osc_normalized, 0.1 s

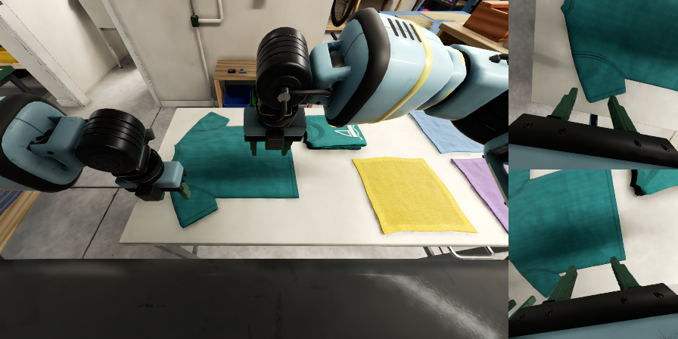R 460 -36 994, 21 0 -98, 0 -100 0, 62. L 378 204 919, 9 0 -100, 1 -100 0, 56. Base. Head 0 55. Camera 184 0 1305, 57 0 -82, 0 -100 0

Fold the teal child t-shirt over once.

[-0.024, -0.052, -0.090, 0.001, -0.050, 0.000, 0.02, -0.010, -0.008, -0.033, 0.001, -0.009, 0.000, 0.10, 0.000, 0.000, 0.000, 0.000, 0.000]
